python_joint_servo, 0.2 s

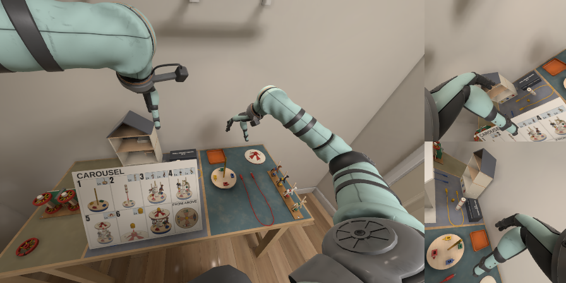R joints 38 67 -11 105 101 -96 39, 498 -335 304, 0 0 -100, 93 37 0, 81, tips 13 -10 103, 18 89 104, 3 90 105. L joints 126 37 -86 91 118 -96 110, 473 -36 462, 0 0 -100, -100 0 0, 81, tips 13 10 103, 18 -89 104, 3 -90 105. Torso joints 331. Base. Camera 97 -37 653, 71 -32 -63, -40 -91 2
right.servo_j([0.659, 1.168, -0.197, 1.832, 1.768, -1.668, 0.676])
right.gripper.move(0.081)
right.move_thumb(0.013, -0.010, 0.103)
right.move_index(0.018, 0.089, 0.104)
right.move_middle(0.003, 0.090, 0.105)
left.servo_j([2.200, 0.647, -1.505, 1.581, 2.065, -1.667, 1.923])
left.gripper.move(0.081)
left.move_thumb(0.013, 0.010, 0.103)
left.move_index(0.018, -0.089, 0.104)
left.move_middle(0.003, -0.090, 0.105)
torso.move(0.331)
base.move(0.000, 0.000, 0.000)

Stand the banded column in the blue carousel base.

right.servo_j([0.661, 1.167, -0.199, 1.833, 1.766, -1.668, 0.679])
left.servo_j([2.199, 0.650, -1.505, 1.583, 2.065, -1.667, 1.922])
base.move(-0.005, -0.017, 0.108)
